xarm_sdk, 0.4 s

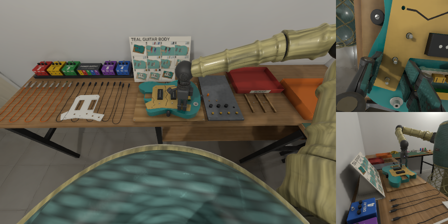R 573 -24 77, -1 -6 -100, 100 -7 0, 46. Base. Head 7 55. Camera 121 8 636, 57 7 -82, 12 -99 0
arm.set_servo_cartesian([573.1, -24.4, 77.2, -179.9, 3.2, 86.2])
arm.set_gripper_position(346)
base.move(0.0, 0.0, 0.0)
head.move(6.8, 55.0)

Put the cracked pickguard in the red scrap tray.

arm.set_servo_cartesian([573.6, -25.3, 97.2, -180.0, 3.7, 86.1])
arm.set_gripper_position(277)
base.move(0.2, 0.0, 0.0)
head.move(6.8, 54.9)
